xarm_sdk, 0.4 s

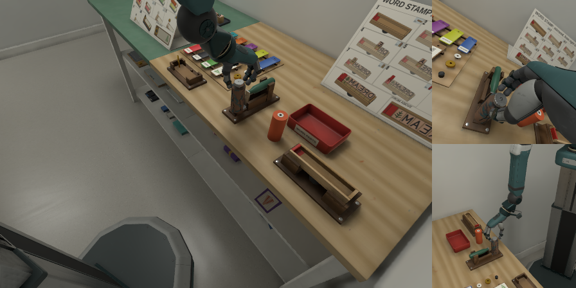R 537 -231 127, 14 9 -99, 77 -63 5, 38, tips 15 21 125, 23 73 125, 6 73 125. Base. Camera 44 -433 502, 55 31 -78, 48 -88 -1
arm.set_servo_cartesian([536.6, -230.8, 126.9, 177.1, -8.9, 51.2])
arm.set_gripper_position(334)
arm.move_thumb(15.1, 20.5, 124.6)
arm.move_index(23.4, 73.3, 125.1)
arm.move_middle(6.0, 73.4, 125.3)
base.move(0.0, 0.0, 0.0)

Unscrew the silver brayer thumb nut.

arm.set_servo_cartesian([536.3, -230.9, 126.9, 177.1, -8.8, 51.0])
arm.set_gripper_position(244)
arm.move_thumb(15.0, 26.5, 124.7)
arm.move_index(23.4, 69.3, 125.1)
arm.move_middle(6.0, 68.4, 125.3)
